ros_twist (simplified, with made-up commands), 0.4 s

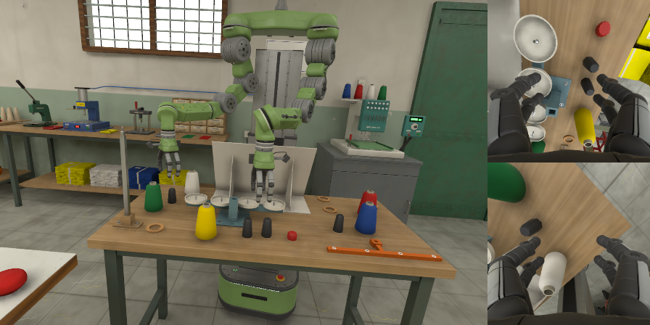R 373 -407 111, 0 0 -100, -67 -75 0, 86, tips 19 -51 147, 18 51 147, -18 51 147, -18 -51 147. L 550 24 132, 0 1 -100, 95 31 0, 86, tips 19 51 147, 18 -51 147, -18 -51 147, -18 51 147. Base. Camera 1385 109 452, -95 -17 -25, -19 98 6

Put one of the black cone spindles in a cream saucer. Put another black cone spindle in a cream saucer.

right_twist: {linear: {x: 0.002, y: 0.002, z: 0.000}, angular: {x: 0.00, y: 0.00, z: 0.00}}
right_gripper: {position: 0.086}
right_thumb: {thumb_x: 0.000, thumb_y: 0.000, thumb_z: 0.000}
right_index: {index_x: 0.000, index_y: 0.000, index_z: 0.000}
right_middle: {middle_x: 0.000, middle_y: 0.000, middle_z: 0.000}
right_ring: {ring_x: 0.000, ring_y: 0.000, ring_z: 0.000}
left_twist: {linear: {x: 0.003, y: 0.001, z: -0.002}, angular: {x: 0.00, y: 0.01, z: 0.00}}
left_gripper: {position: 0.086}
left_thumb: {thumb_x: 0.000, thumb_y: 0.000, thumb_z: 0.000}
left_index: {index_x: 0.000, index_y: 0.000, index_z: 0.000}
left_middle: {middle_x: 0.000, middle_y: 0.000, middle_z: 0.000}
left_ring: {ring_x: 0.000, ring_y: 0.000, ring_z: 0.000}
cmd_vel: {linear: {x: 0.175, y: 0.124}, angular: {z: -0.005}}
